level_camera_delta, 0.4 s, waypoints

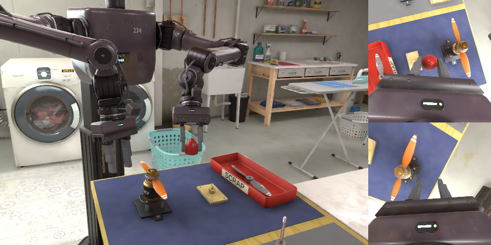R -155 349 690, 15 97 -19, -59 -7 -80, 42. L 33 343 809, 3 86 -52, -100 0 -6, 38. Camera 1366, 1 31 95, 100 -3 0

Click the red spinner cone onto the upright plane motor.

R427496458479500484500 L424502450500500500490
